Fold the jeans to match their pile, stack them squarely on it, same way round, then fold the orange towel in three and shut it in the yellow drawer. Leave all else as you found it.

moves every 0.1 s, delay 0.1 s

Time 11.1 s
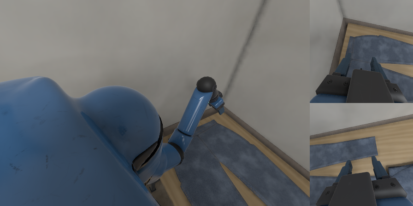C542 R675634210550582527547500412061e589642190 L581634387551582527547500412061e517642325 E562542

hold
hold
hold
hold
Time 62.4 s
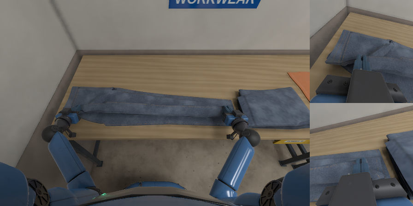C555 R597667361500540592600500500005e551655242 L389671362500546589600500500005e440655250 E500555

R502473515504501498500
R502472517504501499500
R501472518505501499500
R501474519505501499500
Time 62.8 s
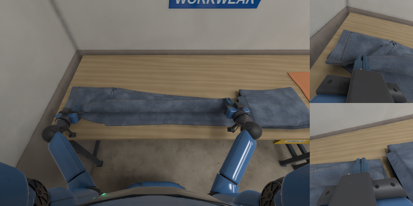C555 R596656367499535594600500501005e554655247 L389671362500546589600500500005e440655250 E500555

R501476520505502499500
R500479521505502499500
R500481521505501499500
R501483522504501499500
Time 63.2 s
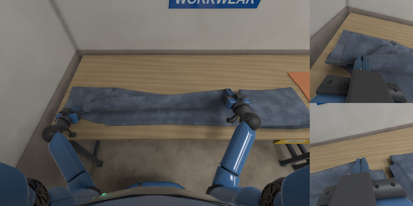C555 R595647376500529596600500500005e557654253 L389671362500546589600500500005e440655250 E500555

R501485523503502499500
R499486523503502499500
R499485524504501499500
R499486526
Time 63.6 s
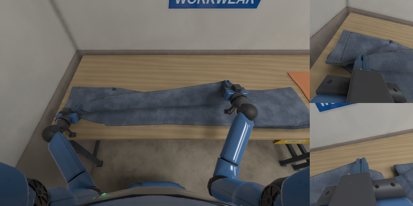C555 R593641387500524597600500501005e561653262 L389671362500545589600500500005e440655250 E500555

R499487527503502499500
R499488528504502499500
R498490529
R498491530503501499500
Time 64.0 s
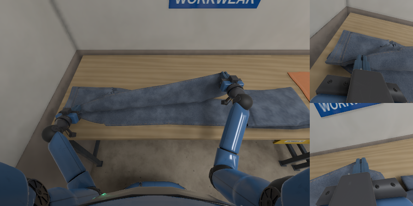C555 R591637398500521598600500500005e563651269 L389671363500545589600499500005e440655250 E500555

R498492529504502499500
R499494524
R501495518502502499500
R502496510
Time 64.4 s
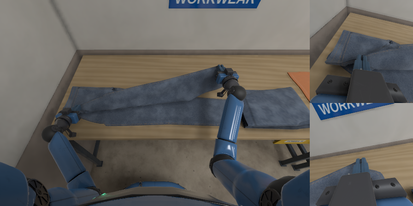C555 R589636409500518598600499500005e564648278 L389671363500545589600499500005e440655249 E500555

hold
hold
R505497500
hold
hold
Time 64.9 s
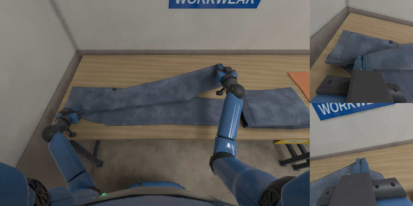C555 R589636411500518598600499500005e564647280 L389671363500545589600499500005e440655250 E500555

hold
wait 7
R506503500
R507510499
R508517497500502500500
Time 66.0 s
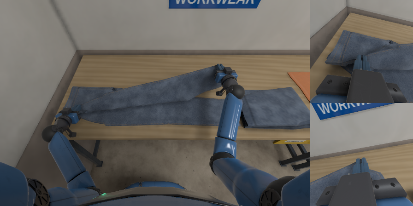C555 R589637411500518598600499500005e564647280 L389671363500545589600499500005e440655250 E500555

R509521496
R510522494500501500500
R509521492499501500500
R509519489498502499500
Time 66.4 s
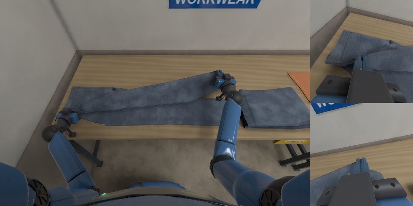C555 R591647408499519598600500501005e564648277 L389671363500545589600499500005e440655250 E500555

R509518487498502499500
R509516484498502499500
R509516480498502499500
R508514478498501500500
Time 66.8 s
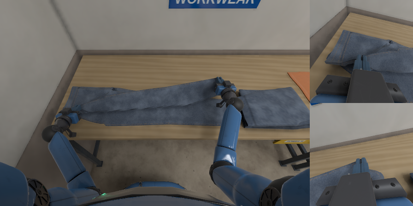C555 R593655402500523597600500500005e563650272 L389671363500545589600499500005e440655250 E500555

R508512477498501500500
R507509477497502499500
R507507477497502499500
R507506476498501499500
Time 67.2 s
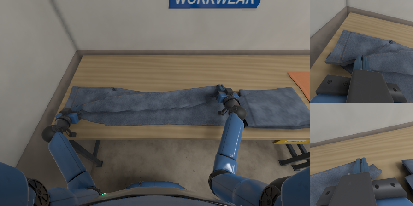C555 R595661392500528596600500500005e561652264 L389671363500545589600499500005e440655250 E500555

R506506475498501499500
R505505475497501499500
R505503475
R505502479498501499500
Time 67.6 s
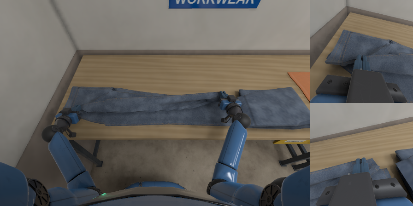C555 R596664380500532595600500500005e558654255 L389671362500546589600500500005e440655250 E500555

R503500485
R503499492
hold
hold
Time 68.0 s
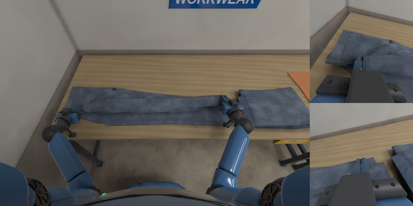C555 R596664376500533594600500500005e557654252 L389671362500546589600500500005e440655250 E500555

hold
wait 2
R503497496501501499500 L497495500503499501500
R503496491503501499500 L497491500506499501500
R503494486506501499500 L496488501509499501500
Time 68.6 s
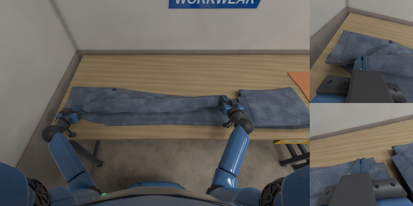C555 R597664375499532595600500501005e556655250 L389670363500543590600500500005e440655249 E500555

R503492482507502499500 L497484501512499502500
R503491481507502499500 L497482501514499502500
R503492481507501499500 L497482502514499501500
R503494485507501500500 L497486501511499501500
